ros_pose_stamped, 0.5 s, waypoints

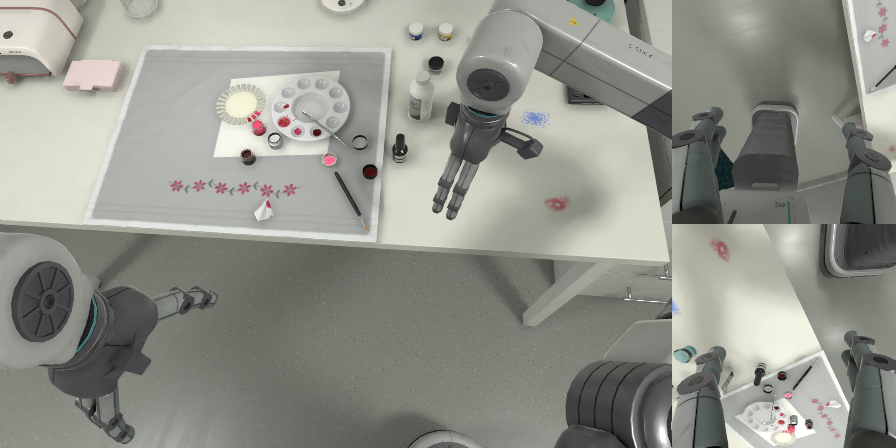R 374 -517 193, 0 0 -100, 0 100 0, 126, tips 0 -75 146, 12 74 147, -12 74 147. L 523 -69 367, 0 0 -100, 0 -100 0, 126, tips 0 75 145, 12 -74 147, -12 -74 147. Camera 290 -124 855, 29 -30 -91, -85 -52 -10
right_pose: {position: {x: 0.3737, y: -0.5173, z: 0.1932}, orientation: {x: 0.000, y: -1.000, z: 0.000, w: 0.001}}
right_gripper: {position: 0.1261}
right_thumb: {thumb_x: 0.0000, thumb_y: -0.0749, thumb_z: 0.1456}
right_index: {index_x: 0.0115, index_y: 0.0736, index_z: 0.1468}
right_middle: {middle_x: -0.0115, middle_y: 0.0736, middle_z: 0.1468}
left_pose: {position: {x: 0.5227, y: -0.0685, z: 0.3674}, orientation: {x: -1.000, y: 0.000, z: 0.000, w: 0.000}}
left_gripper: {position: 0.1261}
left_thumb: {thumb_x: 0.0000, thumb_y: 0.0751, thumb_z: 0.1454}
left_index: {index_x: 0.0115, index_y: -0.0740, index_z: 0.1466}
left_middle: {middle_x: -0.0115, middle_y: -0.0741, middle_z: 0.1465}

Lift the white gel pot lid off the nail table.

right_pose: {position: {x: 0.3970, y: -0.5264, z: 0.1932}, orientation: {x: 0.033, y: -0.999, z: -0.001, w: 0.002}}
right_gripper: {position: 0.1080}
right_thumb: {thumb_x: 0.0000, thumb_y: -0.0629, thumb_z: 0.1456}
right_index: {index_x: 0.0115, index_y: 0.0615, index_z: 0.1469}
right_middle: {middle_x: -0.0115, middle_y: 0.0615, middle_z: 0.1469}
